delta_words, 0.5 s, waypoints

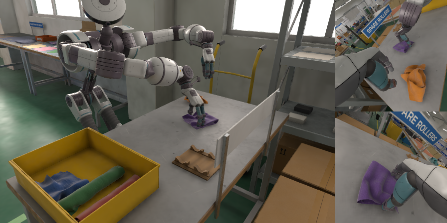R 155 594 1189, 0 100 -3, 39 -3 -92, 102, tips 21 -3 153, 30 121 154, 6 119 154. L 251 441 1514, -1 100 0, -20 0 98, 30, tips 22 -33 153, 30 -83 154, 6 -83 154. Base. Camera 1465, 0 42 91, 100 -1 0

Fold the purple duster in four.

R left 3 down 2 away 9 tipaway 0 close 34t500519501i500483501m500486500 L right 0 open 1t500500500m500499500 B500500500
